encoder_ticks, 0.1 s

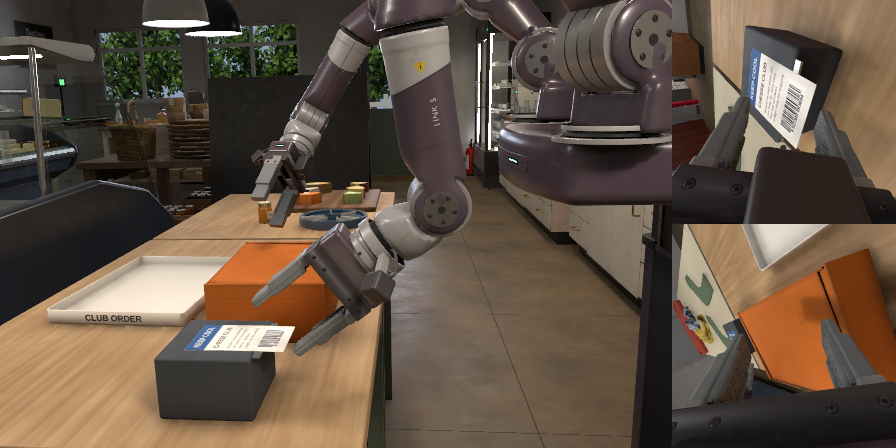R joints 11 38 43 65 -111 -52 -46, 547 -115 157, 24 70 -67, -22 -63 -74, 68. L joints 25 28 60 101 -23 -61 -94, 443 286 98, 79 0 -61, -61 0 -79, 64. Torso joints 776. Base. Camera 299 949 351, 12 -97 -21, -99 -11 -3
2172,2481,2540,2789,786,1457,1525,68,2336,2371,2734,3193,1790,1356,975,64,776,0,0,2048

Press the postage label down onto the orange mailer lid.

2173,2480,2541,2790,786,1457,1524,68,2327,2387,2729,3173,1797,1362,979,64,776,0,0,2048
